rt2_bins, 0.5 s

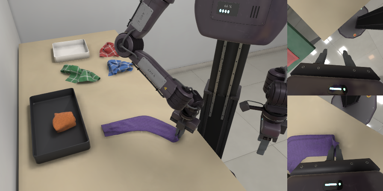R 171 -129 19, -4 -20 -98, 20 96 -20, 5. L 270 170 181, 0 0 -100, -100 0 0, 52. Base. Camera 942 28 803, -74 -31 -60, -39 92 0

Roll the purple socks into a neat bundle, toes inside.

0 125 117 143 186 117 126 242 128 127 128 128 128 128 133 128 128 128
